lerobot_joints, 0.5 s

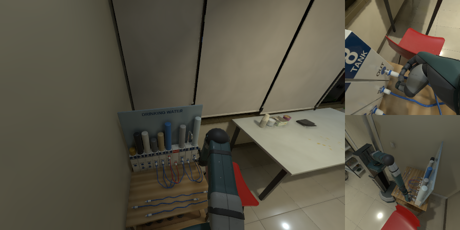R joints 20 63 102 -14 90, 613 -169 880, 58 43 -69, -1 -85 -53, 0, tips 18 35 107, 20 50 108, 7 45 62. Torso joints 802. Camera 28 156 1775, 83 -16 -54, -19 -98 0
{"j1.pos": 20.3, "j2.pos": 62.5, "j3.pos": 101.9, "j4.pos": -13.7, "j5.pos": 90.4, "grip.pos": 0, "thumb_x.pos": 18.3, "thumb_y.pos": 34.8, "thumb_z.pos": 106.5, "index_x.pos": 19.9, "index_y.pos": 50.1, "index_z.pos": 108.5, "middle_x.pos": 6.6, "middle_y.pos": 45.3, "middle_z.pos": 62.4, "t1.pos": 802.1}

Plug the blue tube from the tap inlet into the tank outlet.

{"j1.pos": 19.9, "j2.pos": 63.1, "j3.pos": 99.8, "j4.pos": -12.1, "j5.pos": 90.7, "grip.pos": 0, "thumb_x.pos": 18.2, "thumb_y.pos": 42.2, "thumb_z.pos": 103.2, "index_x.pos": 20.5, "index_y.pos": 42.0, "index_z.pos": 103.2, "middle_x.pos": 6.6, "middle_y.pos": 44.5, "middle_z.pos": 63.0, "t1.pos": 802.1}
